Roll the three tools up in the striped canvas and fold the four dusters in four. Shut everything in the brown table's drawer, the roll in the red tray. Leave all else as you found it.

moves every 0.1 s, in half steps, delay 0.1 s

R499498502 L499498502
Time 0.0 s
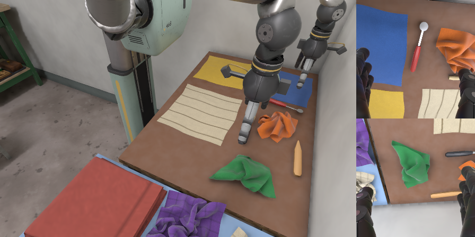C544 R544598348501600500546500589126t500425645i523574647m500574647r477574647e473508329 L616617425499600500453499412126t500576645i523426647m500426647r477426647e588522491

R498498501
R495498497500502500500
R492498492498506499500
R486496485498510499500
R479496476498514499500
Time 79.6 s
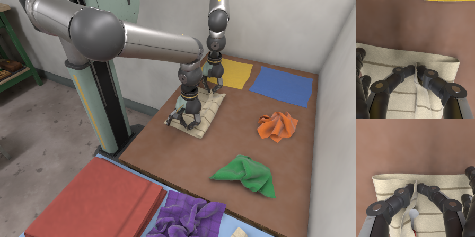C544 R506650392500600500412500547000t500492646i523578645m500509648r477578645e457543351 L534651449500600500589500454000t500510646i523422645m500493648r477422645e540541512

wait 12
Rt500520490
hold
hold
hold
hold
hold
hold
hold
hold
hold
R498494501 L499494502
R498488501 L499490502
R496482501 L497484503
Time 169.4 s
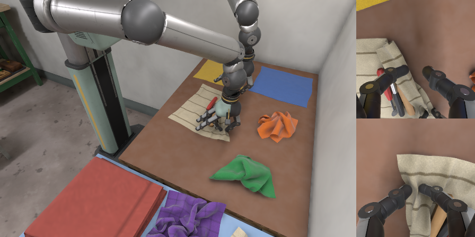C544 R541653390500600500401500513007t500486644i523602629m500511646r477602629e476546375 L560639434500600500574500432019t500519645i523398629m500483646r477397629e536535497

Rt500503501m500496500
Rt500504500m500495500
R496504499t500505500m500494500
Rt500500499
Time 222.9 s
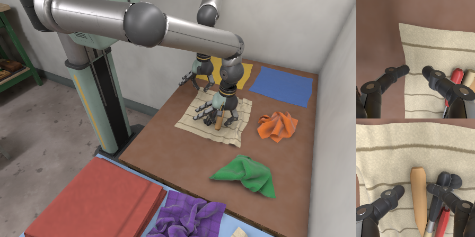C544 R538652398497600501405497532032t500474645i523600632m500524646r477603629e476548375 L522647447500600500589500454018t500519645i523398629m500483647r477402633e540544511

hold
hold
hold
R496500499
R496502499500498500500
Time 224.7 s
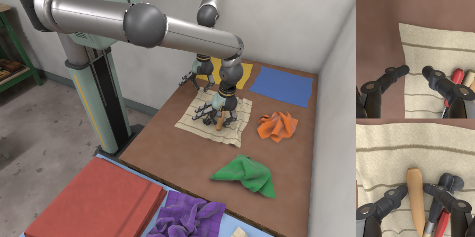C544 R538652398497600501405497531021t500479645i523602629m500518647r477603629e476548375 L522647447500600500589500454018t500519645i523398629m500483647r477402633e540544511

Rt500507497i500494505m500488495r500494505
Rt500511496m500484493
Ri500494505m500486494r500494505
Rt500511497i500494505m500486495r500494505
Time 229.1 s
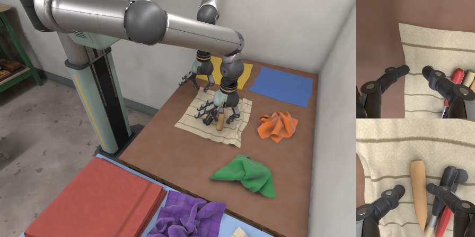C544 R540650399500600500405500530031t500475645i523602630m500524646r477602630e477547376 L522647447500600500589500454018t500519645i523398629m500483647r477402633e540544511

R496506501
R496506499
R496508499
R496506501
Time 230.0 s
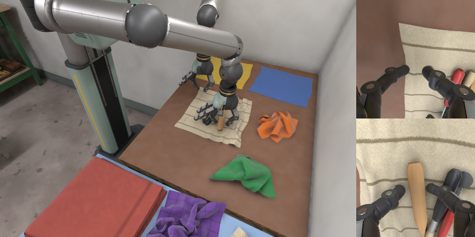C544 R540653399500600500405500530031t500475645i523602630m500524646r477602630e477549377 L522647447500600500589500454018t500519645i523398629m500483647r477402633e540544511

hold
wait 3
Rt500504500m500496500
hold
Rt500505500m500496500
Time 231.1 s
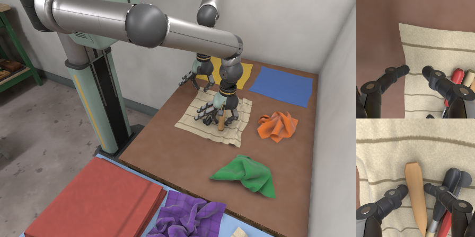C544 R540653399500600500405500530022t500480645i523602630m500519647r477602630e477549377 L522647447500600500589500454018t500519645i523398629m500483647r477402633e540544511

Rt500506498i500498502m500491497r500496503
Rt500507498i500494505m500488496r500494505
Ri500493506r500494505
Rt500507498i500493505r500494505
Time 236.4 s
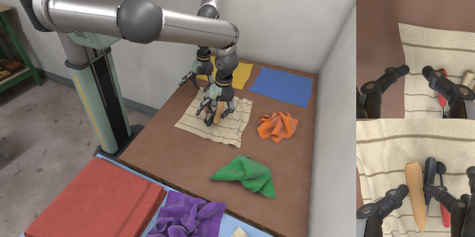C544 R536645402500600500408500539019t500481645i523579645m500518647r477578645e474544372 L522647447500600500589500454018t500519645i523398629m500483647r477402633e540544511

R487498505500506500500
R487500507500506500500
R486500508500506500500
R485500506500506500500
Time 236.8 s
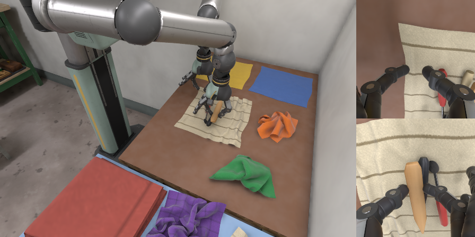C544 R533645403500600500410500543019t500481645i523579645m500518647r477578645e473544371 L522647447500600500589500454018t500519645i523398629m500483647r477402633e540544511

R485500506500506500500
R489502505
R491502504500502500500
R495500503500502500500
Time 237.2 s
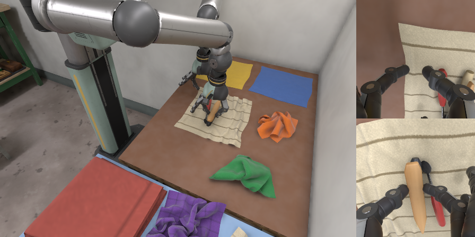C544 R531645405500600500411500547019t500481645i523579645m500518647r477578645e473545369 L522647447500600500589500454018t500519645i523398629m500483647r477402633e540544511

hold
hold
R495496497 L497502495
R494494493 L495506489
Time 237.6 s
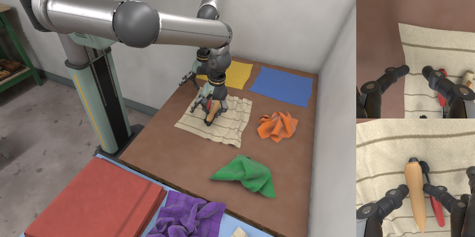C544 R530645405500600500412500547019t500481645i523579645m500518647r477578645e473545369 L522647447500600500589500454018t500519645i523398629m500483647r477402633e540544511

R493494487 L495512481
R490494484 L496516476
R489494480 L500518475
R489494482 L504516476
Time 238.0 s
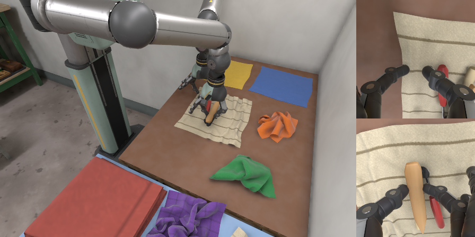C544 R529644402500600500412500547019t500481645i523579645m500518647r477578645e471544367 L521650443500600500589500454018t500519645i523398629m500483647r477402633e540546507

R492496486 L506512482
R493496489 L503506489
L500502494
hold
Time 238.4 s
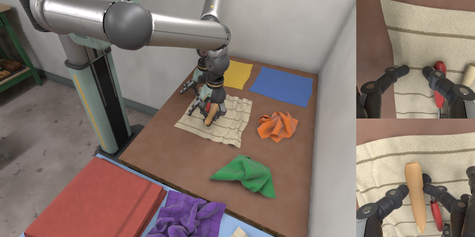C544 R528644399500600500412500547019t500481645i523579645m500518647r477578645e469544365 L523652439500600500589500454018t500519645i523398629m500483647r477402633e539548503

hold
hold
L500498500
L504498499
L505498497
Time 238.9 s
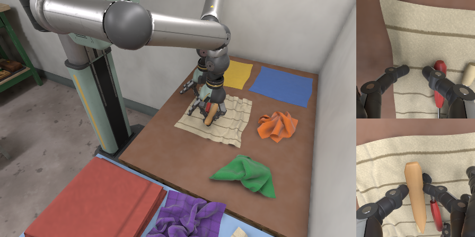C544 R528644399500600500412500547019t500481645i523579645m500518647r477578645e469543365 L523652439500600500589500454018t500519645i523398629m500483647r477402633e539548503

L505498497
R498498501 L507500496
L507500496
L507498496
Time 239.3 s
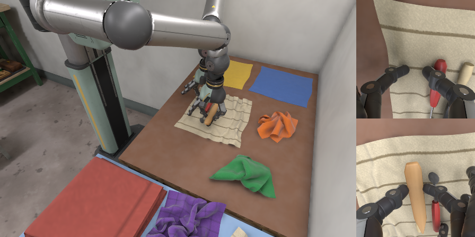C544 R528644399500600500412500547019t500481645i523579645m500518647r477578645e469543365 L525653438500600500589500454018t500519645i523398629m500483647r477402633e539548502

L509498496
L509498496
L507500496
L507500496
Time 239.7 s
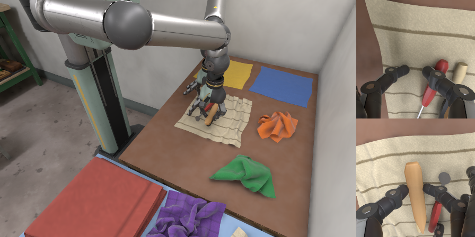C544 R528644399500600500412500547019t500481645i523579645m500518647r477578645e469543365 L527653437500600500589500454018t500519645i523398629m500483647r477402633e539548502

L507498496
L509498496
L507498496
L505498497
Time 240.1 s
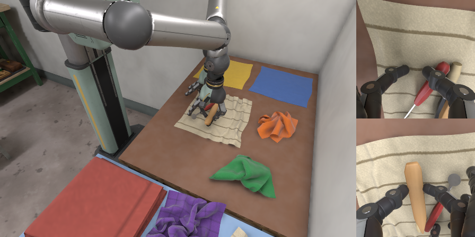C544 R528644399500600500412500547019t500481645i523579645m500518647r477578645e469543365 L529653436500600500589500454018t500519645i523398629m500483647r477402633e539548501

hold
hold
hold
R497498497 L492498502
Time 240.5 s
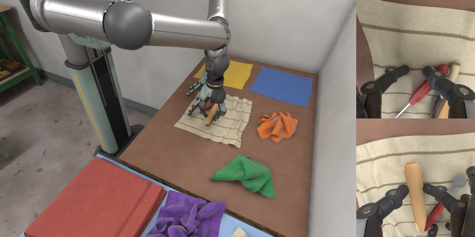C544 R528644399500600500412500547019t500481645i523579645m500518647r477578645e469543365 L530653435500600500589500454018t500519645i523398629m500483647r477402633e539548501

R494498491 L483498505
R490496484 L472498505
R488496478 L468498502
R488496476 L466498494
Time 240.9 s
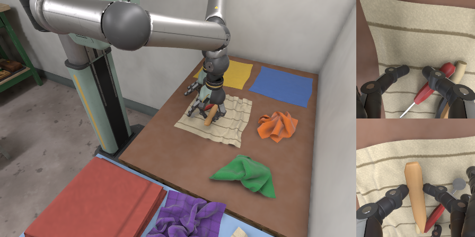C544 R527644397500600500412500547019t500481645i523579645m500518647r477578645e468543363 L527653436500600500589500454018t500519645i523398629m500483647r477402633e539548501

R488496478 L465498486
R490496478 L470500481
R489496480 L476500477
R490498484 L484500479
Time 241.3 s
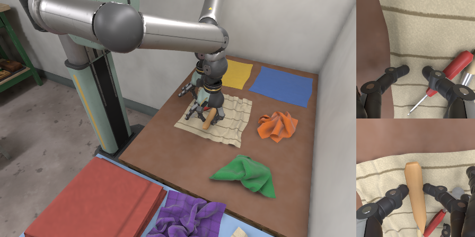C544 R525643392500600500412500547019t500481645i523579645m500518647r477578645e465543360 L520653433500600500589500454018t500519645i523398629m500483647r477402633e538549497

R493498487 L492500484
L496500491
hold
hold
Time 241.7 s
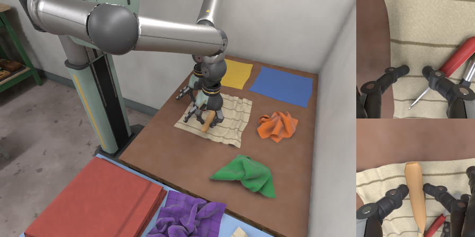C544 R523643389500600500412500547019t500481645i523579645m500518647r477578645e463542358 L518653429500600500589500454018t500519645i523398629m500483647r477402633e536550493

hold
hold
L500498500
L502498499
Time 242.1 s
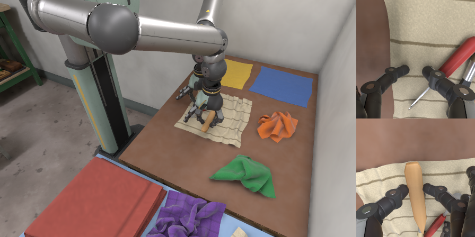C544 R523643389500600500412500547019t500481645i523579645m500518647r477578645e463542358 L518653429500600500589500454018t500519645i523398629m500483647r477402633e536550493

L504498499
L506498498
L507498496
L509498496
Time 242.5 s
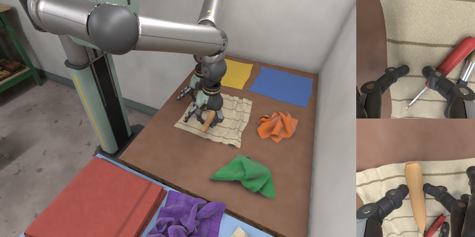C544 R523643389500600500412500547019t500481645i523579645m500518647r477578645e463542358 L519653428500600500589500454018t500519645i523398629m500483647r477402633e536550493

L509498496e498494492
L509498496
L507500496
L508500498
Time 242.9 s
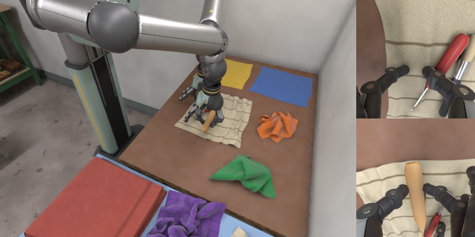C544 R523643389500600500412500547019t500481645i523579645m500518647r477578645e464542358 L522653427500600500589500454018t500519645i523398629m500483647r477402633e536548492

L510498497
L508498498
L505498497
L505498497
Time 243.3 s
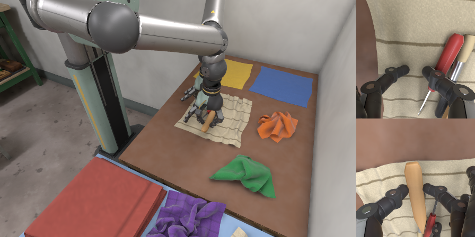C544 R523643389500600500412500547019t500481645i523579645m500518647r477578645e464542358 L524653426500600500589500454018t500519645i523398629m500483647r477402633e536549491

hold
L501498502
hold
hold
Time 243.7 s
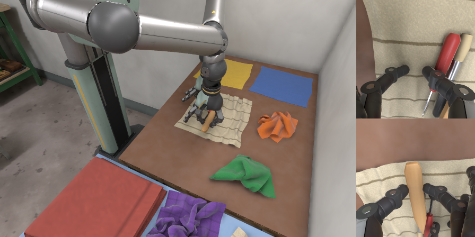C544 R523643389500600500412500547019t500481645i523579645m500518647r477578645e464542358 L525653426500600500589500454018t500519645i523398629m500483647r477402633e536549491

hold
hold
hold
hold
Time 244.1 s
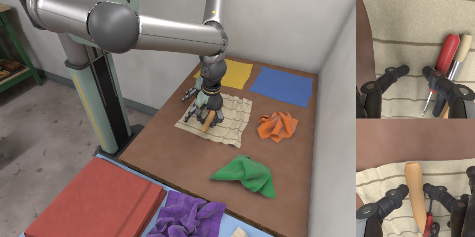C544 R523643389500600500412500547019t500481645i523579645m500518647r477578645e464542358 L525653426500600500589500454018t500519645i523398629m500483647r477402633e536549491

R500498506 L494496508
R501498512500502500500 L488492516
R503500520 L486488526
R507500525500502500500 L484486535
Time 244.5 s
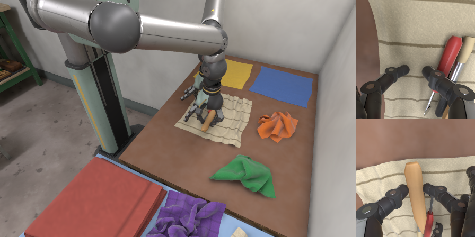C544 R524643390500600500412500548019t500481645i523579645m500518647r477578645e464542358 L523652428500600500589500454018t500519645i523398629m500483647r477402633e536548492

R508500531500504500500 L490488540502498499500
R509502535 L494490541
R508504537 L498492542500500500500
R510504537499502498500 L501494543
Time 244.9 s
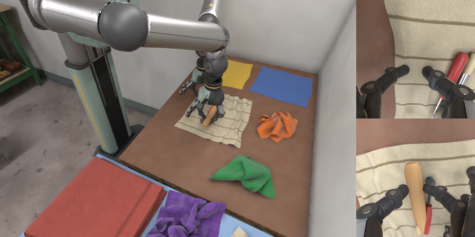C544 R526644397500600500413499550019t500481645i523579645m500518647r477578645e467543362 L521650436500600500589500454018t500519645i523398629m500483647r477402633e538547499

R510504539 L501498543
R510506539 L500500539
R508506529 L500500531
R506504521 L500500523
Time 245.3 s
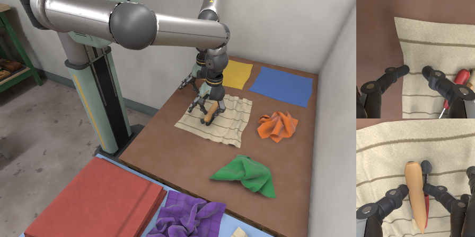C544 R528645405500600500414500550019t500481645i523579645m500518647r477578645e471545367 L522649445500600500589500454018t500519645i523398629m500483647r477402633e540546508

R503502510 L499500511
hold
L498500501
hold
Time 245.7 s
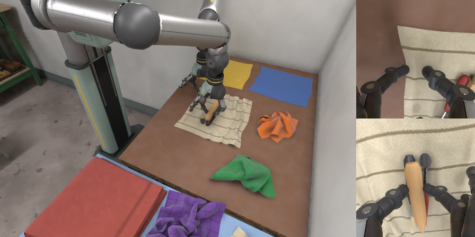C544 R529646407500600500414500550019t500481645i523579645m500518647r477578645e473546369 L522650447500600500589500454018t500519645i523398629m500483647r477402633e540546510

hold
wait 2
R496500501
hold
R498502501
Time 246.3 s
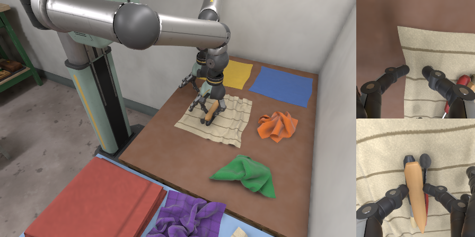C544 R529646407500600500414500550019t500481645i523579645m500518647r477578645e473546369 L522650447500600500589500454018t500519645i523398629m500483647r477402633e540546510

R498504501
R498504501
R498502501
R498502501
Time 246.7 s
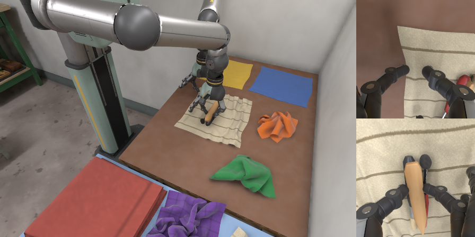C544 R529647407500600500414500550019t500481645i523579645m500518647r477578645e473546369 L522650447500600500589500454018t500519645i523398629m500483647r477402633e540546510

R498504501
R498504501
R498502501
R498502501
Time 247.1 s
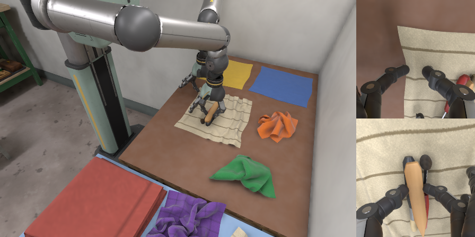C544 R529648407500600500414500550019t500481645i523579645m500518647r477578645e473547370 L522650447500600500589500454018t500519645i523398629m500483647r477402633e540546510

R498502501
R498498501
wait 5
Rt500504499m500494498
Rt500501500m500499500
Rt500499500m500501500
hold
Rt500499500m500501500
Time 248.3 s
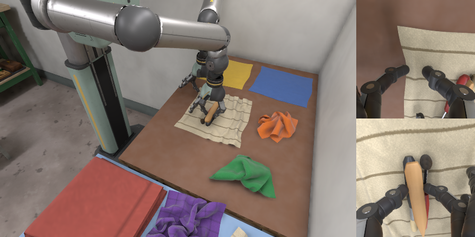C544 R529648407500600500414500550022t500480645i523579645m500520647r477578645e473547370 L522650447500600500589500454018t500519645i523398629m500483647r477402633e540546510

Rt500499500
Rt500495500i500502499m500504500r500502499
hold
Rt500497500i500505497m500502500r500506497
Ri500513492r500514493
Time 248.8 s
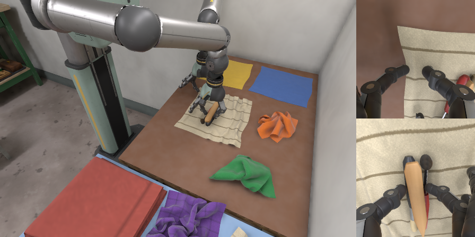C544 R529648407500600500414500550028t500477645i523580644m500522647r477579644e473547370 L522650447500600500589500454018t500519645i523398629m500483647r477402633e540546510

Ri500514492r500516491
Ri500515490r500513492
Ri500511492r500511492
Ri500508494r500508494
